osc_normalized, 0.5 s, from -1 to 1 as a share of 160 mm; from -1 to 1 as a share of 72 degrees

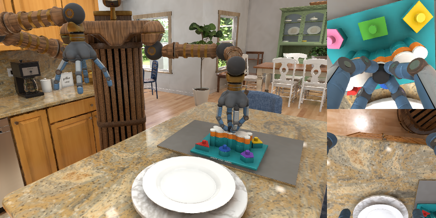R 569 -145 352, 0 0 -100, 0 100 0, 195, tips 0 -110 179, 109 0 179, 0 109 179, -109 0 179. L 696 497 132, 0 0 -100, 24 97 0, 24, tips 0 20 179, 22 1 178, 0 -24 179, -22 1 179. Base. Camera 1589 2 543, -93 19 -31, 20 98 -3

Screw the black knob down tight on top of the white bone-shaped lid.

[0.002, -0.001, -0.001, 0.000, 0.000, 0.000, -1.00, 0.000, 0.000, 0.000, 0.000, 0.000, 0.000, 0.000, 0.000, 0.000, 0.000, 0.000, 0.000, -0.005, -0.005, -0.002, 0.000, -0.001, -0.700, 0.91, 0.000, 0.000, 0.000, 0.000, 0.000, 0.000, -0.005, -0.001, -0.009, 0.000, 0.000, 0.000, 0.000, 0.000, 0.000]
